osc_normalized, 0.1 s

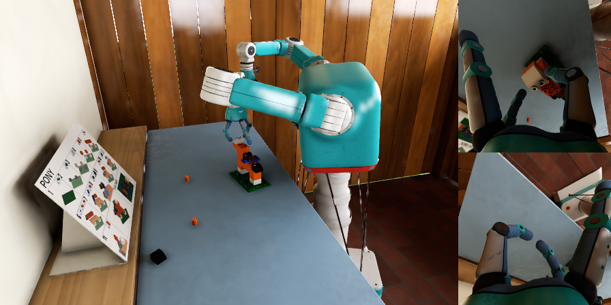R 396 -345 199, 1 0 -100, -29 96 0, 11, tips 0 -13 111, 96 0 108, 0 12 111, -92 0 112. L 369 57 152, -2 0 -100, -79 -61 2, 46, tips 0 30 123, 94 0 111, 0 -29 123, -96 0 109. Base. Camera 126 1216 651, 21 -88 -43, -98 -21 -5

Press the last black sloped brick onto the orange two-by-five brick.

[0.000, 0.000, 0.000, 0.000, 0.000, 0.000, 0.81, 0.000, 0.000, 0.000, 0.000, 0.000, 0.000, 0.000, 0.000, 0.000, 0.000, 0.000, 0.000, 0.024, 0.109, 0.025, 0.001, 0.002, 0.013, 0.28, 0.000, 0.000, 0.000, 0.000, 0.000, 0.000, 0.000, 0.000, 0.000, 0.000, 0.000, 0.000, 0.000, 0.000, 0.000]
